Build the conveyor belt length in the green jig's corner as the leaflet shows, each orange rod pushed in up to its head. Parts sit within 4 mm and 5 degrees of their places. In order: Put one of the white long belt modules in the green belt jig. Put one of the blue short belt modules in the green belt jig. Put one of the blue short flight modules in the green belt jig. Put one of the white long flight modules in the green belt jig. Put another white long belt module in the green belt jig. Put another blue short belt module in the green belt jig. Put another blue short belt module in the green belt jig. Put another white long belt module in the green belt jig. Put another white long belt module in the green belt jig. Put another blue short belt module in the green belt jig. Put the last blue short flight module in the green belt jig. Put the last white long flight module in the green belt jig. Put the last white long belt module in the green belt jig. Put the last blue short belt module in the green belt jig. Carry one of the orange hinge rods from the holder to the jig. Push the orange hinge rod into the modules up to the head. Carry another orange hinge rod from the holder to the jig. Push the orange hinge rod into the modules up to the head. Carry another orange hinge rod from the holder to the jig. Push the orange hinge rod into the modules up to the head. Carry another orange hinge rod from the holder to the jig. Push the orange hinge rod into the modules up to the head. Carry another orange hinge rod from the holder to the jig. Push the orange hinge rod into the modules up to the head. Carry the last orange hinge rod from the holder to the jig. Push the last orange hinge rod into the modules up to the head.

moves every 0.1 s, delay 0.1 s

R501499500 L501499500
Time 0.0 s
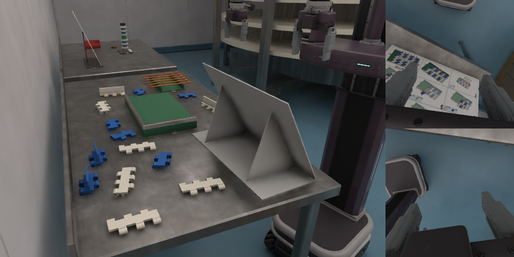C527 R548567627500600500436499577094e595465600 L590557487500600500564500423094e649466500

R502497500 L501497500
R502491500e500492500 L502491500e500492500
R502483499e500483500 L502484499e500483500
R501476499e500477500 L502477499e500477500
R501471500e502476499 L502472500e501476500
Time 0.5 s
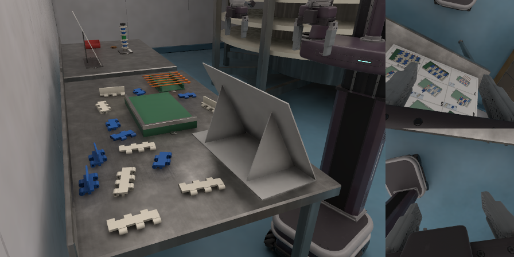C527 R548564627500600500436500577094e595462600 L590553487500600500564500423094e649463500

R501472500e502476499 L501472500e502477501
R502476500e500478500 L501476500e500479500
R502478500e500479500 L501478500e500479500
R501479500e499480501 L502479500e500479500
R501479499e499479500 L502479499e500479500
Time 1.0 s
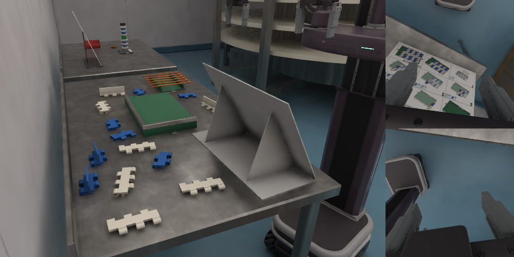C527 R549550627500600500436500577094e596450599 L590539487500600500564500423094e649451500

R501478499e499479500 L502479499e499479500
R502480500e499479501 L501480500e499479500
R502486500e497482502 L502486500e497482500
hold
hold
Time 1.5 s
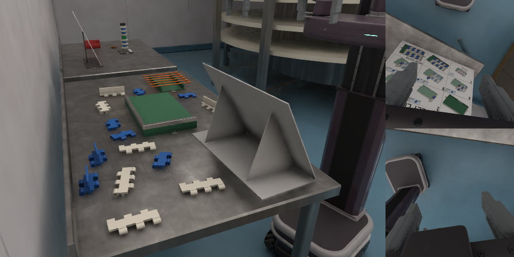C527 R549541627500600500436500577094e595439600 L590530487500600500564500423094e649440500

hold
R501497500
hold
L503500498500499500500
L508504494500496500500
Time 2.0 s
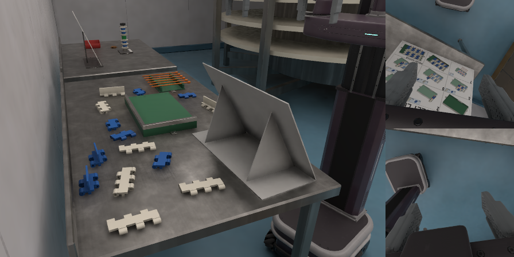C527 R548541627500600500436500577094e595439600 L590530487500600500564500423094e649440500

L516509487500492500493
L529517476500486501500
L539524466500480501495
L545527462500477500500
L547528461500476499495
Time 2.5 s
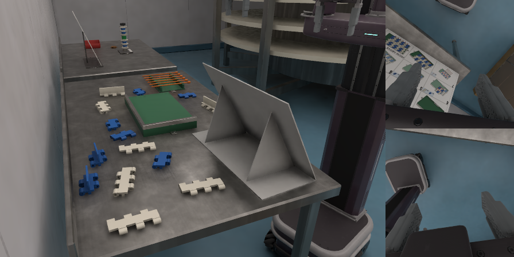C527 R548541627500600500436500577094e595439600 L603539476499600500580501441083e653439496

L546529461500476499500
L546529461499476500495
L546529461499476500500
L547529461499475499494
L547529460499475499500
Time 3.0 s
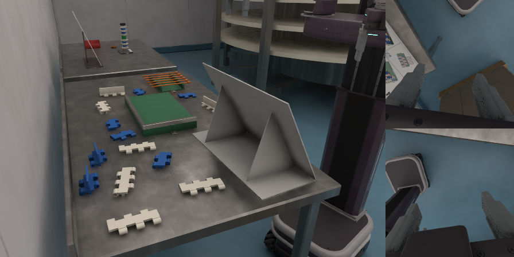C527 R548541627500600500436500577094e595439600 L626554456499600501598501480067e657441484

L547530460499476499495
L547530461499476499500
L546529461499476499495
L546529461499476500500
L546530460499476500495
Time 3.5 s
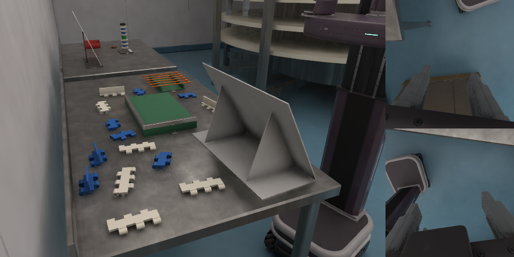C527 R549541627500600500436500577094e595439600 L647568438499600501598500519057e663450466

L546530461499476499500
L546530461499476499495
L546530461499476499500
L546530461499476499495
L546530461499475499500
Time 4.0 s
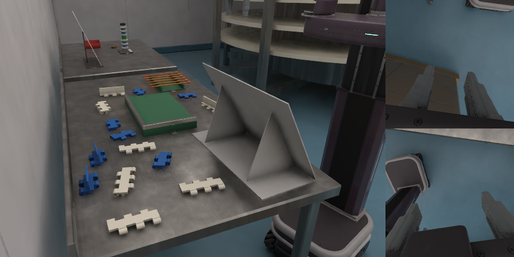C527 R549541627500600500436500577094e595439600 L673586416499600502579500562042e676465447

L546529461499475499495
L545529461499476499500
L545530461499476499495
L544529462499477499500
L541527465499478499500
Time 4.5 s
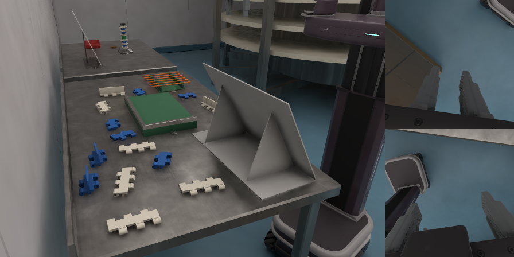C527 R549541627500600500436500577094e595439600 L696601396498600502545499589032e692485435

L531520473498483499500
L521513482498489499500
L510505491
L503501498499499499500
hold
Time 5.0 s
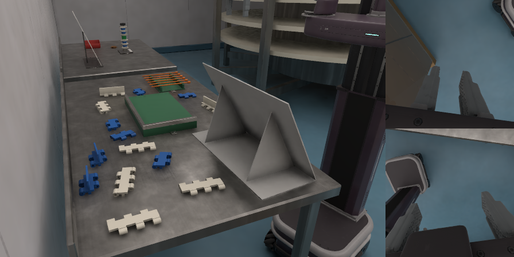C527 R549541626500600500436499577094e595439600 L708609386499600501525499597032e700501432

hold
hold
L500499500
B502500497
B509501490
B518501479
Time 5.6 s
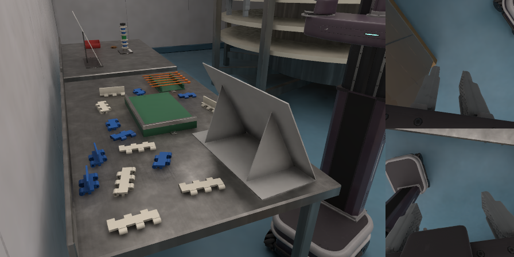C527 R549541627500600500436499577094e594439600 L707609386499600500526500597032e699501431

B526501468
B535501458
R496501498 B543501449
B550501440
B555500433
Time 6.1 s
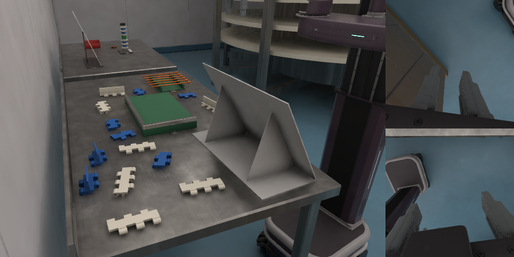C527 R548541631500600500446499584094e589439599 L675609373499600500537500593032e673501419

B561500427
B565500422
B568500419
B569499417
B570499416
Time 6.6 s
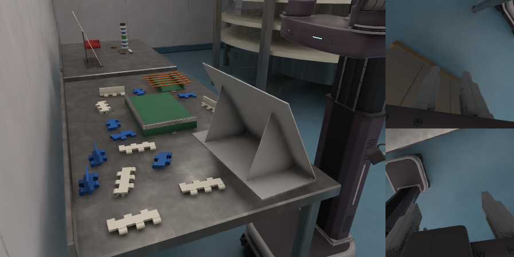C527 R546541643500600501473499596094e578439600 L593609358500600501563500578032e611501404

B568499418
B566500420
B563500424
B559500429
B553500436
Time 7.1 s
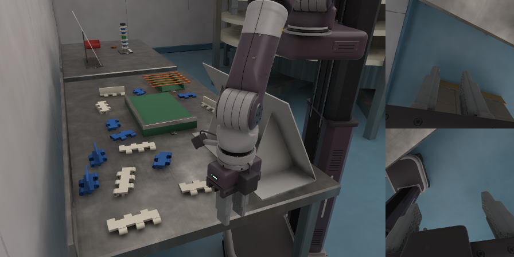C527 R548541654500600501502499600094e567439604 L511609368500600501582500557032e541501407

B547500444
B539501453
B531501462
B522501473
B514501484
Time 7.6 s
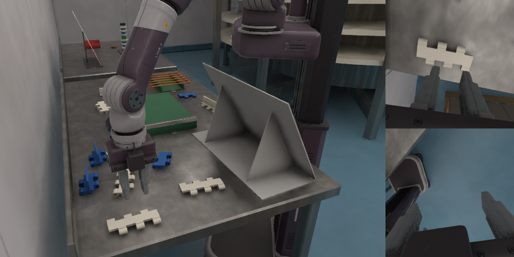C527 R551541661500600500519500598094e560439608 L464609386500600500591500542032e498501420

hold
hold
hold
hold
hold
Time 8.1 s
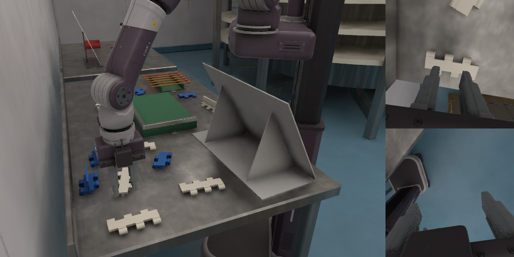C527 R552541661500600501521499598094e559439609 L461609388500600501592500540032e491501422

L499508502
L498518504
L498530505
L498535506
L499534505499499500500
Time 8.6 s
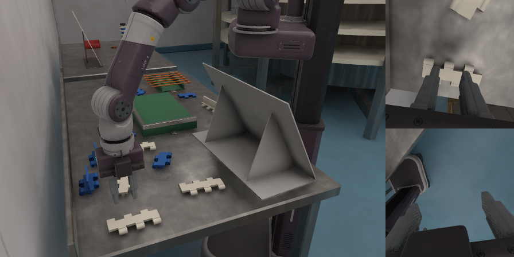C527 R551541662500600500521500598094e559439609 L459618389500600501592499540032e490507423

L499528503
L500521501
L500515501
L500508500
hold
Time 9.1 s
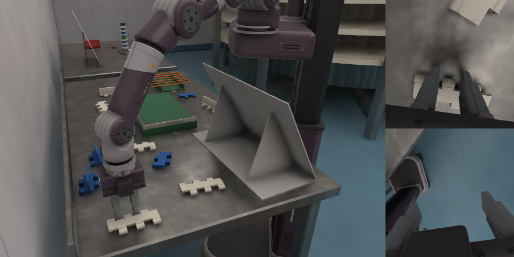C527 R551541661500600500521499598094e559439609 L459631391501600500591499541032e490521424

hold
L501499500500500501468
hold
L501499500500500500500
hold
hold
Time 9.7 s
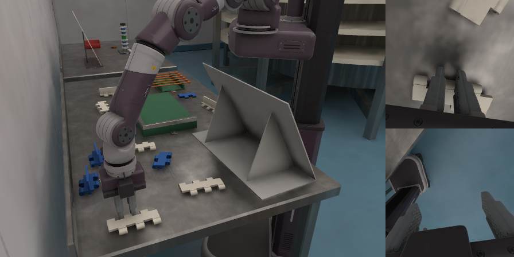C527 R551541661500600500521499598094e559439609 L459631390500600500591500541018e490522424

hold
hold
hold
L501498501
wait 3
L501489500
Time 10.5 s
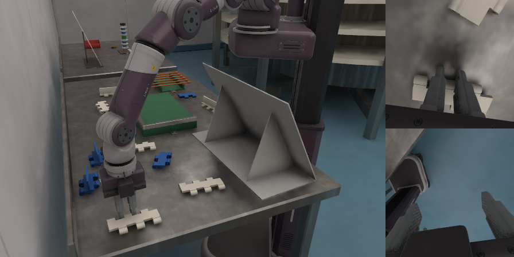C527 R551541661500600501521499598094e559439609 L459631391500600500591500541018e490522424

L501478500
L500465500
L501458502
L501454512
L502459526
